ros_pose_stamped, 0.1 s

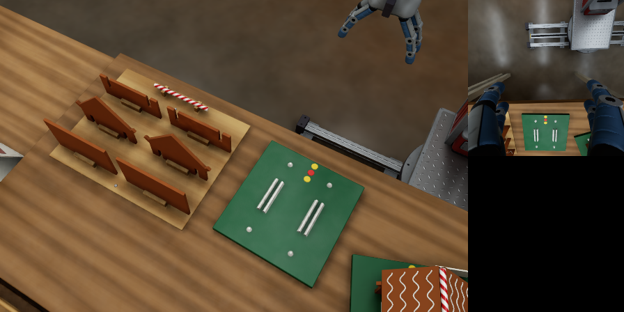R 302 -470 211, -1 0 -100, 0 100 0, 126, tips 18 -74 147, 18 74 147, -18 74 147, -18 -74 147. Base. Camera 1022 -398 878, -42 -26 -87, -50 87 -1
pose: {position: {x: 0.3020, y: -0.4701, z: 0.2111}, orientation: {x: -0.001, y: -1.000, z: 0.002, w: 0.005}}
gripper: {position: 0.1261}
thumb: {thumb_x: 0.0184, thumb_y: -0.0738, thumb_z: 0.1467}
index: {index_x: 0.0184, index_y: 0.0736, index_z: 0.1467}
middle: {middle_x: -0.0184, middle_y: 0.0736, middle_z: 0.1467}
ring: {ring_x: -0.0184, ring_y: -0.0736, ring_z: 0.1467}
base: {forward: 0.0000, left: 0.0000, turn_left: 0.000}

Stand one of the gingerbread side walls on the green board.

pose: {position: {x: 0.3123, y: -0.4700, z: 0.1921}, orientation: {x: -0.001, y: -1.000, z: 0.003, w: 0.005}}
